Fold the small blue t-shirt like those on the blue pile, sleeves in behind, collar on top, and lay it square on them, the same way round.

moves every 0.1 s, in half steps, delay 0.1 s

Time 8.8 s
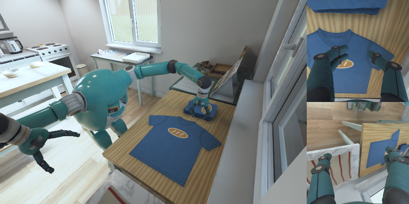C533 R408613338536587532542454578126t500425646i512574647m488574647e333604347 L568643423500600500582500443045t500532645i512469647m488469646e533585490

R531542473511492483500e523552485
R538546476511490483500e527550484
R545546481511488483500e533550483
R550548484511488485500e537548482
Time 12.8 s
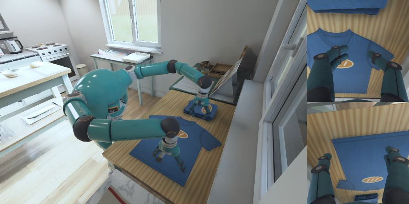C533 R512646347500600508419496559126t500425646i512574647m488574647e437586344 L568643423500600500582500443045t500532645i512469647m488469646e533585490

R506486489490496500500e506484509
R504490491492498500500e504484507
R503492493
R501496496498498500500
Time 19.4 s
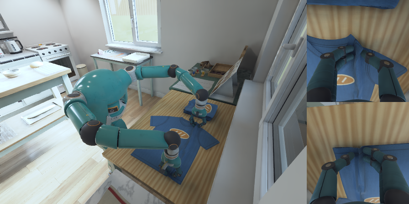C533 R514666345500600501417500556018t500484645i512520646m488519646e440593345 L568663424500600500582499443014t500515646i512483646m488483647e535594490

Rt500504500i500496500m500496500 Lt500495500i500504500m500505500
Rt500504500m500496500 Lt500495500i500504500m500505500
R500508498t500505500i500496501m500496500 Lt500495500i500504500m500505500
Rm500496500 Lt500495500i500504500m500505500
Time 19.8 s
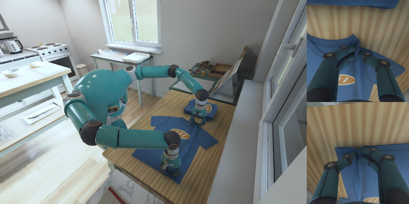C533 R514666345500600501417500556008t500490645i512515646m488514646e440593345 L568663424500600499582499443003t500508646i512488646m488489647e535594490

Rt500505500i500496500m500496500 Lt500495500i500504500m500505500
Rt500505500i500495500m500495500 Lt500499500i500505500m500506500
Rt500505500i500495500m500495500 Li500505500m500502499
Rt500501500i500495500m500495500 Li500506499m500501499
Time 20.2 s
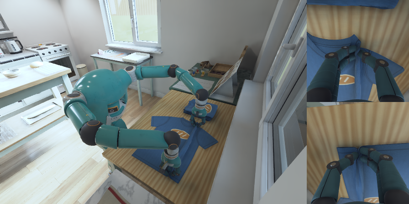C533 R514666345500600500417500556002t500493646i512512647m488512647e440593345 L568663424500600499582499443001t500508647i512490647m488490648e535594490

Ri500494499m500494499 Li500507499
Ri500493499m500498499 L502508500t500492497i500506498m500507498
Lt500480489i500515492m500516493
R502508498t500508497i500495498m500494498 Lt500470480i500523486m500525487
Rt500520489i500486493m500484493 Lt500467477i500526485m500526485
R500508498t500530481i500477488m500475488 L502508502t500469479
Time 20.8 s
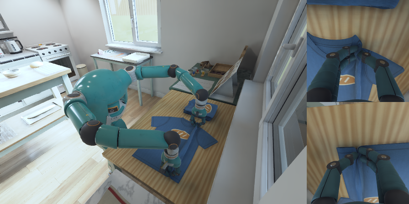C533 R514666345500600500417500556001t500492646i512510647m488511647e440593345 L568663424500600500582500443000t500506645i512492646m488492646e535594490

Rt500533477i500474486m500472485 L500508502m500525486
Ri500475486
hold
R500508498t500532478 L502510500
hold
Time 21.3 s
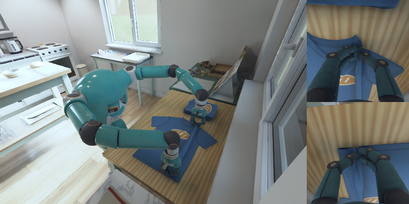C533 R514666345500600501417500556000t500494646i512509646m488510647e440593345 L568663424500600500582499443000t500506645i512492646m488492646e535594490

hold
L500508502
R500510498
hold
R500508498 L502510500
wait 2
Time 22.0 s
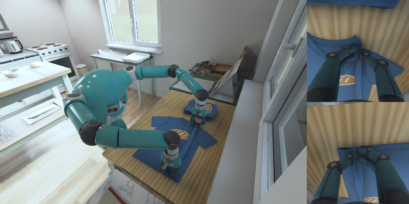C533 R514666345500600501417500556000t500494646i512509646m488510647e440593345 L568663424500600500582499443000t500506645i512492646m488492646e535594490

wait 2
L500508502
R500510498
hold
R500508498 L502510500
hold
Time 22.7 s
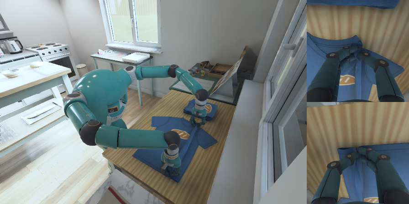C533 R514666345500600501417500556000t500494646i512509646m488510647e440593345 L568663424500600500582499443000t500506645i512492646m488492646e535594490

hold
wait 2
R500502498 L502502502
R500492498 L502494502
R502480498498502500500 L502480500
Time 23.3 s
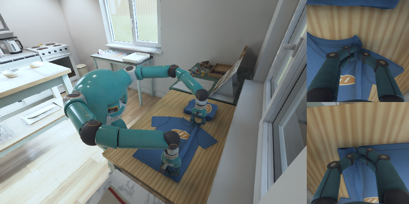C533 R514665345500600501417500556000t500494646i512509646m488510647e440593345 L568663425500600500582500443000t500506645i512492646m488492646e535594490

R502466498 L502466498
R502458498m500474486 L504456499
R502452498 L504452499
R504452497498500498500 L505450497500498498500
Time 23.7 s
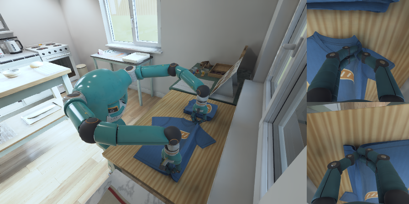C533 R514658344500600500418500557000t500495645i512507645m488509647e440590345 L568656424500600500582500443000t500506645i512492646m488492646e534591490

R503452495495500495500 L505450497497498495500
R505452497494500491500 L507452496494500491500
R507452496494500489500 L507452494494500489500
R509452494492500489500 L507452494494500489500
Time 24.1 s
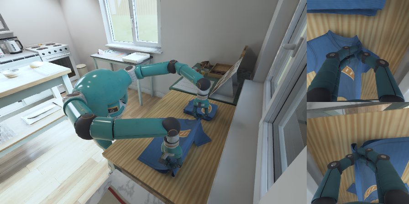C533 R516647343505600496418506557000t500495645i512507645m488509647e438585345 L570645423505600497583494444000t500506645i512492646m488492646e534586492

R509452494492500489500 L509452494494500489500
R509452494492500489500 L511454494492500491500
R509452492492500489500 L511454492492500491500
R511452492494500489500 L513452491494500489500
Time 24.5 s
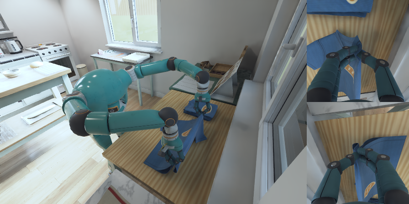C533 R518637342513599490419516556000t500495645i512507645m488509647e436580345 L572635422512599491582485445000t500506645i512492646m488492646e533581494

R511452492494500489500 L513452491493500487500
R511452492492500489500i500478488 L513452491492500489500
R513452493492502489500 L513452491492500489500
R513452493494500489500 L513454493494500489500
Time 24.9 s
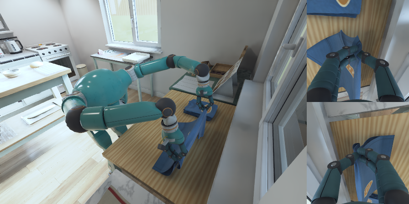C533 R521625340522596484421527555000t500495645i512506645m488509647e434574345 L575623420522597485580474446000t500506645i512492646m488492646e532576495

R511454492494500489500 L513454491494500489500
R511454492492500489500e493476506 L513454491492500489500e493476504
R511454494492500489500e495476507 L513452491492500489500
R513454493492500489500e495480507 L513452493491500487500
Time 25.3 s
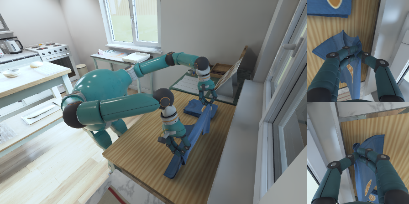C533 R524615338529593479423536553000t500495645i512506645m488509646e432570347 L578612418529594480578465448000t500506645i512492646m488492646e530572496

R513454491492500489500 L513454491491500487500
R513454491491500487500 L513454491491500487500
R513454491493500487500 L513454491493500487500
R512454489491500487500 L513454491494500489500
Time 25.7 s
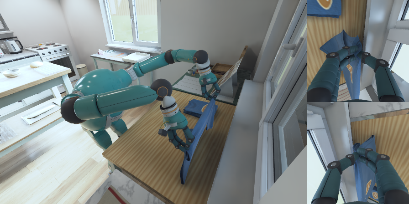C533 R526606336536590474426545550000t500495645i512506645m488509646e432567347 L581604416537590475574456450000t500506645i512492646m488492646e530569496

R512454489492500489500 L514454489492500489500
R513454491492500489500 L514454489491500487500
R514454491491500487500 L514456491491500487500
R514454491491500487500 L514456491491500487500
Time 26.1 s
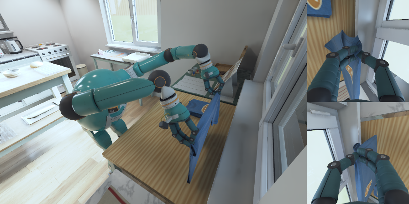C533 R530596334544584469430554547000t500495645i512506645m488509646e431564349 L584594414544585470570447452000t500506645i512493646m488492646e528567496

R514456491494500489500 L514456489492500489500
R513460491494500489500 L514460489494500489500
R511466492494502491500 L513464491494500491500
R509474492494502493500 L509472494496500493500
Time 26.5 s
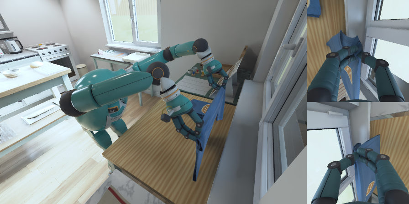C533 R533587332550579465435561544000t500495645i512506645m488509646e431562350 L587585411551579466565439455000t500506645i512493646m488492646e527564494

R507482496497500495500 L507482496497500495500
R504490497 L504492497
hold
hold
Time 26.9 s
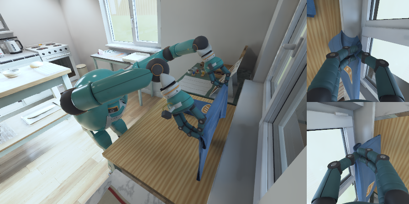C533 R534583331553577463437564543000t500495645i512506645m488509646e432561351 L588581410553577464564436456000t500506645i512493646m488492646e526563493

hold
hold
hold
hold
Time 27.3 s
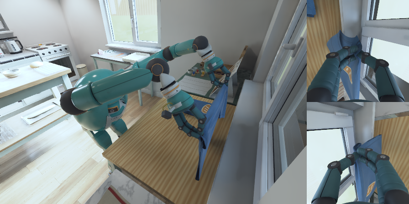C533 R534583331553577463437564543000t500495645i512506645m488509646e432561351 L588581410553577464563436457000t500506645i512493646m488492646e526563493

hold
hold
hold
hold
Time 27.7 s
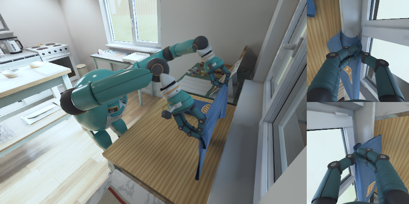C533 R534583331553577463437564543000t500495645i512506645m488509646e432561351 L588581410553577464564436457000t500506645i512493646m488492646e526563493

hold
hold
R495504503 L495504505500500502500
R487510509500500502500 L489508508
R480516512503500504500 L480514514503500504500
